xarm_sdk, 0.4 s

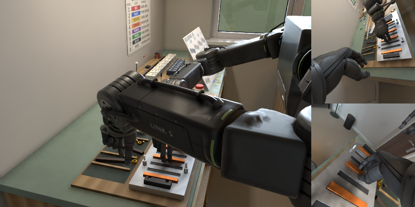R 409 93 39, -1 0 -100, 0 100 0, 12, tips 12 27 104, 20 51 105, 5 51 105, -9 36 47, -18 35 43. L 452 304 173, 0 0 -100, -57 82 0, 19, tips 13 -24 104, 20 -55 105, 6 -55 105, -8 -33 55, -18 -33 50. Base. Camera 248 750 514, 27 -87 -41, -96 -30 0
right.set_servo_cartesian([409.2, 93.3, 38.9, -179.7, -0.5, 180.0])
right.set_gripper_position(123)
right.move_thumb(12.0, 26.8, 103.7)
right.move_index(19.7, 50.9, 105.1)
right.move_middle(4.5, 51.3, 104.7)
right.move_ring(-8.9, 36.2, 46.6)
right.move_little(-18.5, 35.1, 43.0)
left.set_servo_cartesian([452.3, 303.6, 172.8, 179.9, -0.1, -145.1])
left.set_gripper_position(198)
left.move_thumb(12.5, -23.7, 104.4)
left.move_index(19.7, -54.8, 105.4)
left.move_middle(5.7, -55.3, 105.0)
left.move_ring(-7.9, -33.3, 55.1)
left.move_little(-18.2, -33.1, 49.7)
base.move(0.0, 0.0, 0.0)

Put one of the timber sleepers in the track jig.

right.set_servo_cartesian([413.0, 92.0, 58.2, -179.7, -0.5, 179.5])
right.set_gripper_position(158)
right.move_thumb(12.0, 24.8, 103.7)
right.move_index(19.7, 54.1, 105.1)
right.move_middle(4.6, 53.6, 104.7)
right.move_ring(-9.1, 36.4, 46.2)
right.move_little(-17.9, 34.3, 43.8)
left.set_gripper_position(192)
left.move_thumb(12.7, -23.7, 104.4)
left.move_index(19.3, -54.5, 104.7)
left.move_middle(5.7, -55.4, 105.0)
left.move_ring(-8.0, -33.3, 55.2)
left.move_little(-18.1, -33.1, 49.3)
base.move(0.0, 0.1, 0.0)
